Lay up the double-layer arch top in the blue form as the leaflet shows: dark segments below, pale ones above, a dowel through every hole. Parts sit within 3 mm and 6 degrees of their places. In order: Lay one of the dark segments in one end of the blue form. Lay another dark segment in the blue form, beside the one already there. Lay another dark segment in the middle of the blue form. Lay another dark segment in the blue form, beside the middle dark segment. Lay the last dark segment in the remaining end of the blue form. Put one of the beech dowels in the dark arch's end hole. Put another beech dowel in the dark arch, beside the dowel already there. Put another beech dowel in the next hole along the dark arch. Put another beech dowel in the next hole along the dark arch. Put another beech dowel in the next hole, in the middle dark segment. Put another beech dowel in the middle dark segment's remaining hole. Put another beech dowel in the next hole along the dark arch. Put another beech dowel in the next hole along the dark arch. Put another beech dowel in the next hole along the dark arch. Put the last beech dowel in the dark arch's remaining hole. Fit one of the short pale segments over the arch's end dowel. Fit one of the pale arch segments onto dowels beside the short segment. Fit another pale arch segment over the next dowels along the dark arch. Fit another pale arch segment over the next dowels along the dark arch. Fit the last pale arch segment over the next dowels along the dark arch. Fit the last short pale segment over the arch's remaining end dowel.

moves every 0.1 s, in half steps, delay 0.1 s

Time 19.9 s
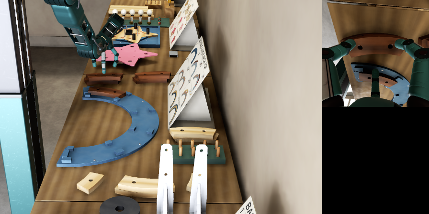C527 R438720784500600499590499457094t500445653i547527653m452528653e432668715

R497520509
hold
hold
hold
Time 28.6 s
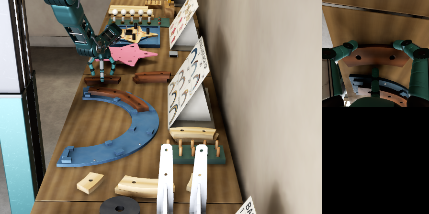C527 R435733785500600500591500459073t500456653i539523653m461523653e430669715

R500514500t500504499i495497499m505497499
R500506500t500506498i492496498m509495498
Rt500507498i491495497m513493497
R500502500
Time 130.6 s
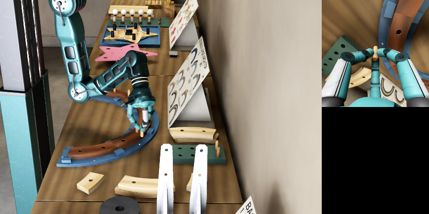C527 R482713625501600499471501596008t500488652i510506652m489506652e425693660

R420510521501508501500
R449520513500506503500
R475528506500504503500
R492522503
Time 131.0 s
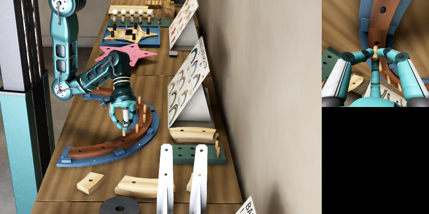C527 R470717628500600500476501597008t500488652i510506652m489506652e412693665

hold
hold
hold
R500502500
R501506499
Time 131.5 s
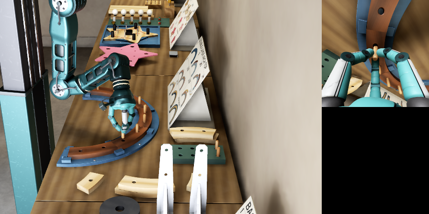C527 R470718628500600500476500597008t500488652i510506652m489506652e411693665

R501510499
R501512499
R500512500
R500510500
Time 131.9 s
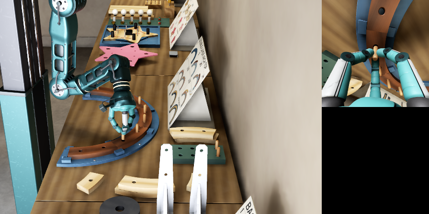C527 R470720628500600500476500597008t500488652i510506652m489506652e410692666

R500510500
R500512500
R499514501
R499512501
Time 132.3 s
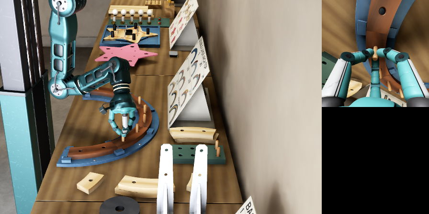C527 R470722628500600500476500597008t500488652i510506652m489506652e409692666

R500512500
R500512500
R500510500
R500506500t500506497i494496497m505496497
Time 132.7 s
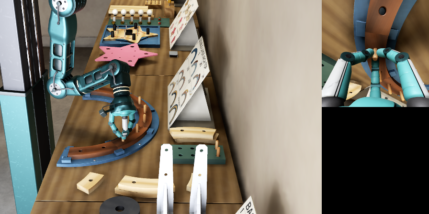C527 R470725628500600500476500597008t500488652i510506652m489506652e408692667

hold
hold
R500502500t500505497i495496497
Rt500502499i498498499m502498499
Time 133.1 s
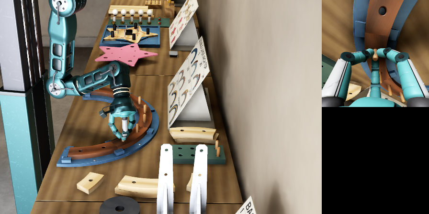C527 R470725628500600500476500597008t500488652i511506652m489506652e408692667

Rt500499500i501500500m499500500
Rt500499500
R500498500t500498500i502501500m498501500
R500490500t500498500i502501500m498501500
R501470501t500496500i503502500m496502500
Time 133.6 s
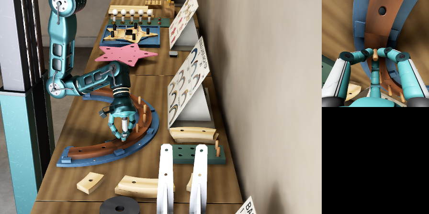C527 R469724628500600500476500597013t500485652i513507652m487507652e408692667

R507452498t500491500i508505500m492505500
R534446496500496500500t500491500
R568454492501492501500
R601472488501490501500
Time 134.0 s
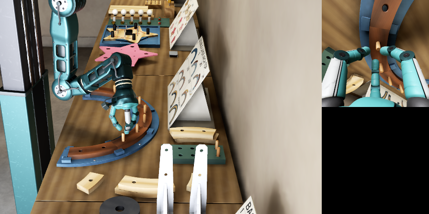C527 R479714627500600500472500596030t500476652i520512652m480512652e419693662

R623490486500490500500
R633498487500490500500
R633500487500490500500
R633500487501488499500
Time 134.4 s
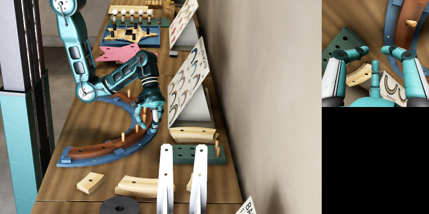C527 R502714625499600500466500594031t500476652i521512652m479512652e442690656

R633500487500488497500
R633500487500490497500
R631500486500490497500
R631500486500488497500
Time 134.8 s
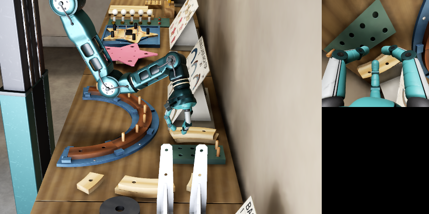C527 R529714622499600500459499591031t500476652i521512652m479512652e464681652

R624500487500488497500
R609504489500492497500
R590512491498494496500
R559524492498494496500
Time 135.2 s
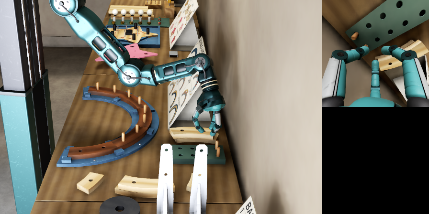C527 R554715619499600500452499588031t500476652i521512652m479512652e481668649

R528532496
R510524498
R503510500
hold
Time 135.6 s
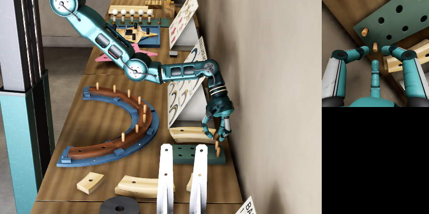C527 R556719619500600500452500587031t500476652i521512652m479512652e483665648

R499502499500500500500
hold
hold
R500516500t500502500i498499500m502499500
R500530503t500504500i496498500m504498500
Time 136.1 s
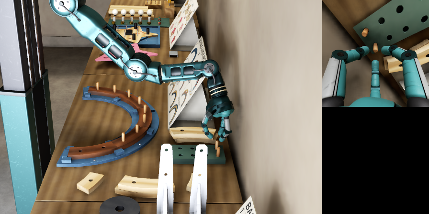C527 R556720619500600500452500587031t500476652i520512652m479512652e483665648

R500536503499498501500
R501528501t500504500i496498500m504498500
R500520500t500504500i496497500m504498500
R500514500t500504500i496498500m504498500
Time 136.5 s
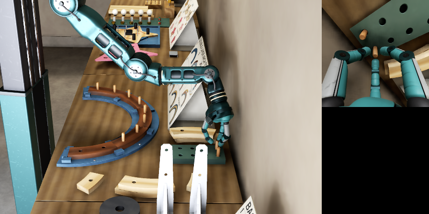C527 R556726619499600500451500587021t500481652i516509653m484509652e484665648

R499508499t500504500i496497500m504498500
Rt500504500i495497500m504498500
Rt500504500m504498500
Rt500504500i495497500m504498500
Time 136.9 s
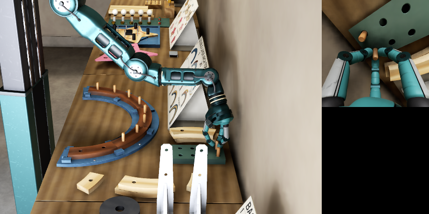C527 R556727619500600500451500587011t500486652i511507653m488507653e483665648

Rt500502501i499500500m502499500
Rt500502498i495497497m504498497
R500498500t500504497i492495495m507496495
R500480500
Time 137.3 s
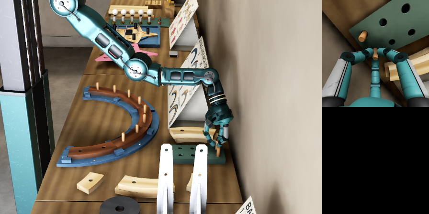C527 R556727619500600500451500587009t500487652i510506653m489506652e483665648

R497456500500502500500i493496496m506496497
R479438499500508500500
R453436500500514500500
R418458497500520500500
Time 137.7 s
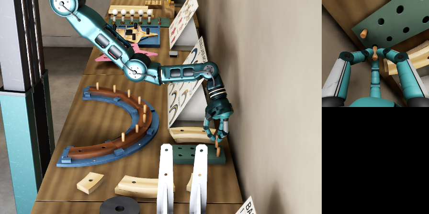C527 R552716619500600499455501589008t500487652i510506652m489506652e480668649

R391480496500526500500
R374496494501528501500
R373498496501528501500
R373502496500528503500
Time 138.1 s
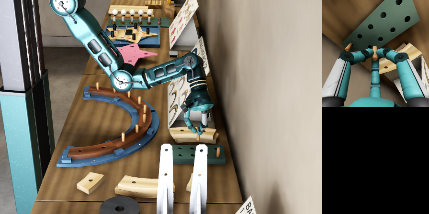C527 R532713618501600500470501595008t500487652i510506652m489506652e464681651

R373502496500530503500
R373502496502528504500
R374502497503528503500
R373502496500528503500
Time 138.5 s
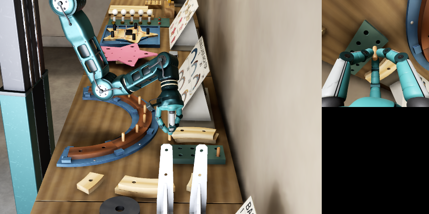C527 R506713618501600500490500599008t500487652i510506652m489506652e447689653

R373502496500528503500
R374502494500528503500
R375502496500528503500
R378500495500528503500
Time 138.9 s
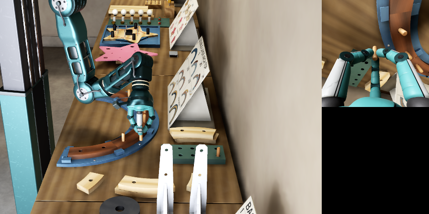C527 R477713617501600500512500599008t500487652i510506652m489506652e429693658

R385502497500526503500
R399504496501524501500
R418510497499520501500
R446520499499514501500
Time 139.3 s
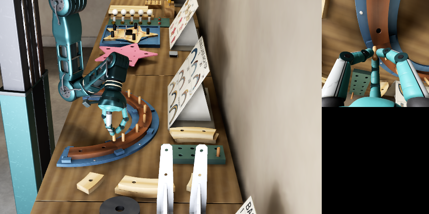C527 R457714616501600501528499596008t500487652i510506652m489506652e416693665

R473528499
R490520499501504501500
hold
R500500500499500501500
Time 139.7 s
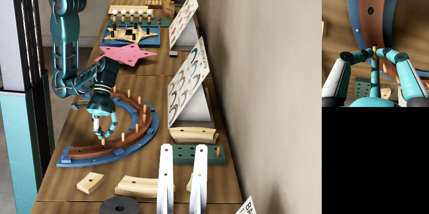C527 R452718616500600501532499595008t500487652i510506652m489506652e413693668

R500500500
hold
hold
R501504501
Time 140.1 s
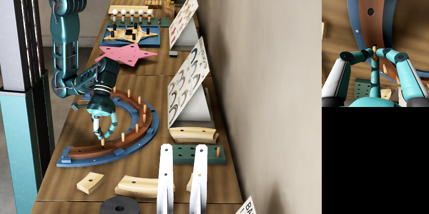C527 R452718616500600500532500595008t500487652i510506652m489506652e412692668

R501510501
R501512501
R501512501i494496496m505496497
R499512501i494496496m505496497
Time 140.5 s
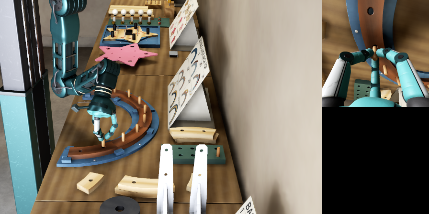C527 R452720617500600500532500595008t500487652i510506652m489506652e411692669

R499512501i494496497m505495497
R500512500t500504498i494496497m505495497
R500512500i494495497m505495497
R500512500i494495496m505495497
